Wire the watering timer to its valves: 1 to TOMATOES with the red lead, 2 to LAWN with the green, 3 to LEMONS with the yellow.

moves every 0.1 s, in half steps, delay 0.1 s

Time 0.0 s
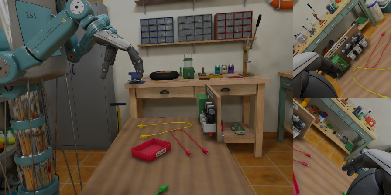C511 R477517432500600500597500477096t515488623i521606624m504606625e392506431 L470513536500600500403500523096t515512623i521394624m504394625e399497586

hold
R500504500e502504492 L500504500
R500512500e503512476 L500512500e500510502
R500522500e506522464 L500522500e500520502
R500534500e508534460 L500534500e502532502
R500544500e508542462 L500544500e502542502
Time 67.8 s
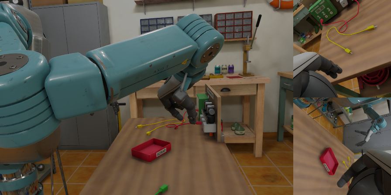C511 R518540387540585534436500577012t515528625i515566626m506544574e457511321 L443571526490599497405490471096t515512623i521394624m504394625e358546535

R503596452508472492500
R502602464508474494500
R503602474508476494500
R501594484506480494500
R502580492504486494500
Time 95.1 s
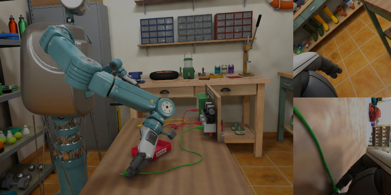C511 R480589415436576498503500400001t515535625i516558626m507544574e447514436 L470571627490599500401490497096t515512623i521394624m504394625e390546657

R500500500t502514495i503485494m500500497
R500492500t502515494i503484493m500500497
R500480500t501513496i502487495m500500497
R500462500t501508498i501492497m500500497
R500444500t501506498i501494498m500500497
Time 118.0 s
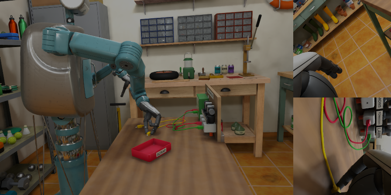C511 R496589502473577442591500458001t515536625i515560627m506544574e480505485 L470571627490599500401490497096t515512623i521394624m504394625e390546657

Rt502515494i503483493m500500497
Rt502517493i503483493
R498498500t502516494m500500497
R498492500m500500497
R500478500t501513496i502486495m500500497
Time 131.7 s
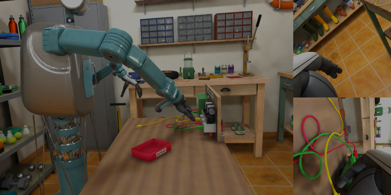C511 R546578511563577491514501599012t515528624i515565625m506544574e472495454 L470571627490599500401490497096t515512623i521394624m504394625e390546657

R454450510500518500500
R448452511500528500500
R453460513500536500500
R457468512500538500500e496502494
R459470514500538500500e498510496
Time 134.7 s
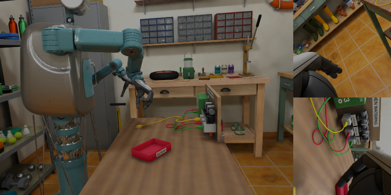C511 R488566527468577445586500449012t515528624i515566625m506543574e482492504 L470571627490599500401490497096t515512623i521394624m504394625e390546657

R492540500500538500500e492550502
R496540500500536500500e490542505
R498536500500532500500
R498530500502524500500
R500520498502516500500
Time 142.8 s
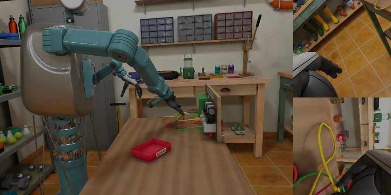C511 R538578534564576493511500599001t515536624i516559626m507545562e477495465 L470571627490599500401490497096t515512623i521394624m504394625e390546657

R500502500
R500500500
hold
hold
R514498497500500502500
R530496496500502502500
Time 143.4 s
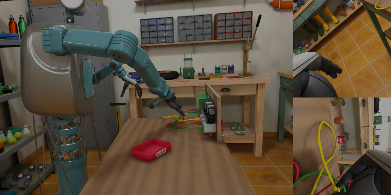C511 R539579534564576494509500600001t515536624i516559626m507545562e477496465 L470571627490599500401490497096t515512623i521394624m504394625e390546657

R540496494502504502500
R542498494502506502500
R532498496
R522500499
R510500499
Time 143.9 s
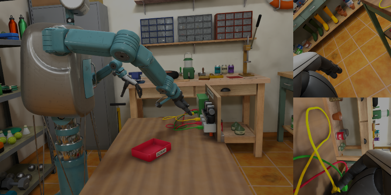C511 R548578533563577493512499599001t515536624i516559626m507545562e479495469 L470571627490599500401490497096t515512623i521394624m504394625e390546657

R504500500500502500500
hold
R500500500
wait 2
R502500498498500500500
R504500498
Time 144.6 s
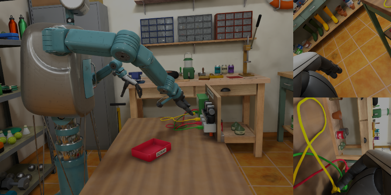C511 R549578532563577492513499599001t515536624i516559626m507545562e479495470 L470571627490599500401490497096t515512623i521394624m504394625e390546657

hold
R504500500500500502500
R506500500
R508500500
R506500500
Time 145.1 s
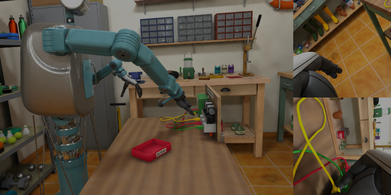C511 R550578532562578492513500599001t515536624i516559626m507545562e480495471 L470571627490599500401490497096t515512623i521394624m504394625e390546657

R506500498
hold
Rt501509497i501491497
R502500500t502510497i502489496
Rt502512496i502487495
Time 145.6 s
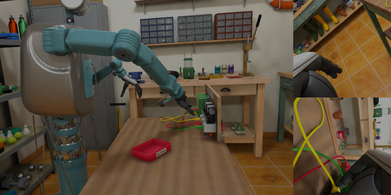C511 R550578532562578492513500599001t515536624i516559626m507545562e480495472 L470571627490599500401490497096t515512623i521394624m504394625e390546657

Rt502516494i503484493
R504500498i502485494
R506500498t501513496i502488496
R508502498t501514495i502486495
R510502497t502517494i503483494
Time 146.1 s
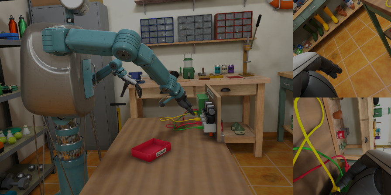C511 R551578532562578492513500599000t516536624i516558625m507545562e480495472 L470571627490599500401490497096t515512623i521394624m504394625e390546657

Rt502519493i503480492
R508500498t501516495i502484494
R506500498t500505498i500495498
R504500500t499499500i499501500
R502500500i499502500
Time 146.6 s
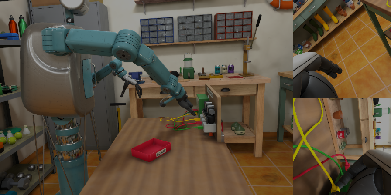C511 R552578532562578492513500599000t517536624i517558626m507545562e480495473 L470571627490599500401490497096t515512623i521394624m504394625e390546657

R500500500t500498500i500502500
R494500500500498498500t500498500i500502500
R490502503t500497500i500502500
R488504503500496498500t500498500
R490504501500496498500i499501500m500499505
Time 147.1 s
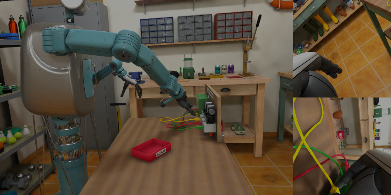C511 R551578532563577492512500599005t516533624i517562626m507545562e480495472 L470571627490599500401490497096t515512623i521394624m504394625e390546657

R490502501500496498500t499499500m500499506
R490502503m500499508
R494502500500498498500m500500504
hold
Rm500500502
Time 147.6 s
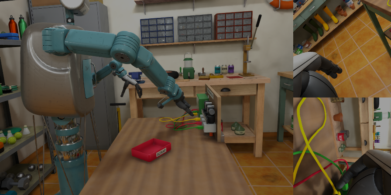C511 R549579532564576494510500600006t515532624i516563626m507543570e479497469 L470571627490599500401490497096t515512623i521394624m504394625e390546657

Rt500503500i500496500m499500504
Rt500505500i500494500
Ri500494500
Rt500505500i501493500m500500501
Rt500503499i501495498
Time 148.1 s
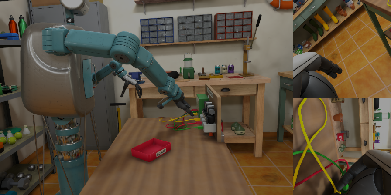C511 R549579532565576494509500600001t515535625i516558626m506543574e479497469 L470571627490599500401490497096t515512623i521394624m504394625e390546657

Rt501510496i502488495m500500498
R502500500t501516494i502485493m500500497
Rt501517494i503484494
Rt501515495i503486495m500500497
R506498498498498500500t501517494i503484493m500500497
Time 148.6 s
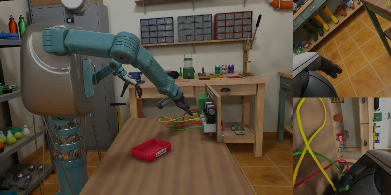C511 R549579532565576494509500600000t516538624i517553624m506543572e479497469 L470571627490599500401490497096t515512623i521394624m504394625e390546657

R510498497498496500500t500511496i500489495m500500497
R514498495496494500500t500514495i499486494m500500497
R518498493494494500500t499516493i497483492m500500497
R524496493494494500500t499518493i500481491m501500497
R528498491494494500500t497513495i497486494m501500497
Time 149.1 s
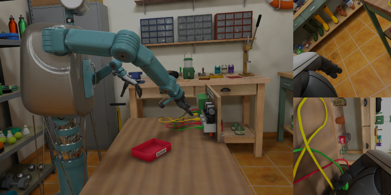C511 R549579532564577495506502600000t519539624i520553625m506543568e479495471 L470571627490599500401490497096t515512623i521394624m504394625e390546657

R529500488494494498500t495507498i493492497m500501499
R535496486494494496500t495503499i497495498m500501501
Rm500500503
Rt496503499i501495498m500500504
hold
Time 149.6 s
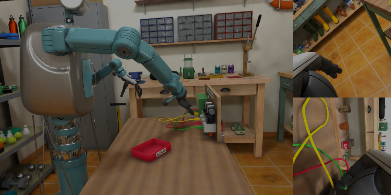C511 R550578532563578497498506600000t520541623i517553625m507544566e481493474 L469570627490599500401490497096t515512623i521394624m504394625e390546657

hold
R518502491502512496500t496505499i501493498
R506502496506522496500t496506498i501491497m500500499
R496504500508524496500t496502499i500495498
R488504503506520498500i500495498
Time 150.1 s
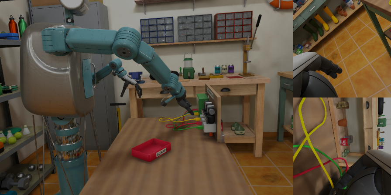C511 R550577532563577495503505600000t520541623i518553625m506544569e480493473 L470571627490599500401490497096t515512623i521394624m504394625e390546657

R490504503t498503499
R494504502502504500500
hold
R498502500
hold
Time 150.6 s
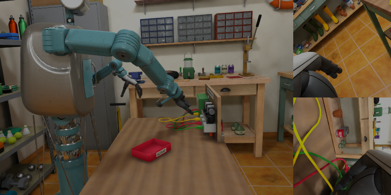C511 R549578533564576490514501599000t515541623i517551624m507544568e479495470 L470571627490599500401490497096t515512623i521394624m504394625e390546657

Rt500501500i500499500m500500501
Rt500495501i499505501m500499503
R502502500t500489501i498512501m500499505
Rt500487501i498514501m500500505
Rm500500502
R500498500m500500502
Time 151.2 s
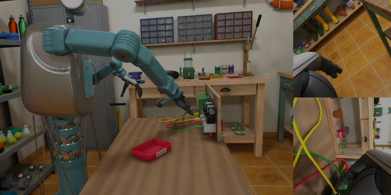C511 R549578533564577491514501599007t515531624i515562625m507543573e479495471 L470571627490599500401490497096t515512623i521394624m504394625e390546657

hold
Ri500501500
R492494500
R478480503
R460464504
R444452505e495446476
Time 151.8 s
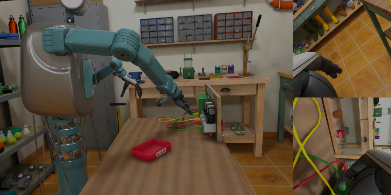C511 R548577533564577491514501599011t515528624i515565625m507543575e479494469 L470571627490599500401490497096t515512623i521394624m504394625e390546657

R432442506t500494500i500506500
R424434508t500492500i500508500
R426438508
R434444507e485460473
R450458505e487476477
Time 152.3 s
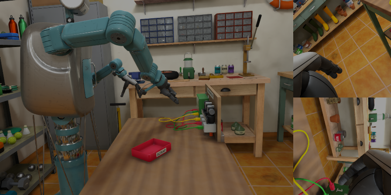C511 R531563535564576491514500599020t515522624i515571625m507543575e476479462 L470571627490599500401490497096t515512623i521394624m504394625e390546657

R466470504
R482484503
hold
R498500500
hold
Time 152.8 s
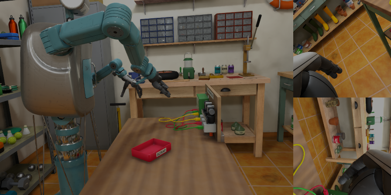C511 R522554536564576490514501599023t515520624i515573625m507543575e474475459 L470571627490599500401490497096t515512623i521394624m504394625e390546657

hold
hold
hold
hold
hold
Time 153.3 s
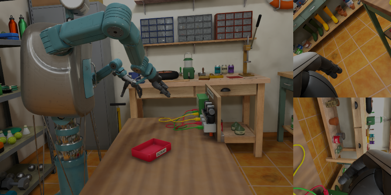C511 R521554536564577491514501599023t515520624i515573625m507543575e474475459 L470571627490599500401490497096t515512623i521394624m504394625e390546657

hold
hold
hold
hold
hold
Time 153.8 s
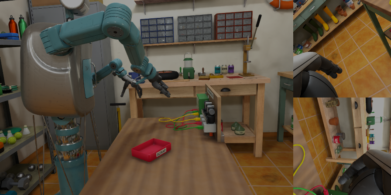C511 R522554536564577491514501599023t515520624i515573625m507543575e474475459 L470571627490599500401490497096t515512623i521394624m504394625e390546657

done
